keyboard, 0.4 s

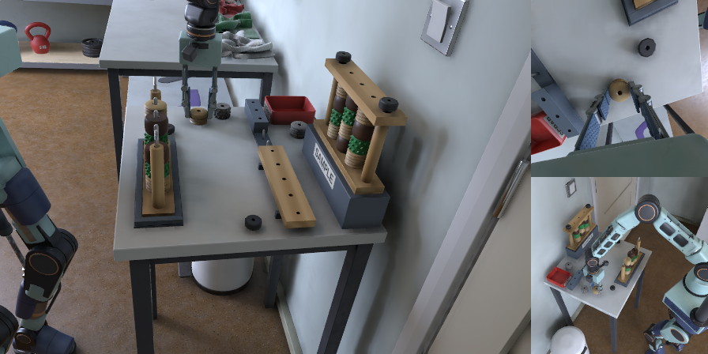R -110 505 1003, 0 100 0, -100 0 -8, 41. Camera 541, 6 57 82, 99 -11 0

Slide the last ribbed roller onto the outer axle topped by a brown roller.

> a2 r53 s28 x12
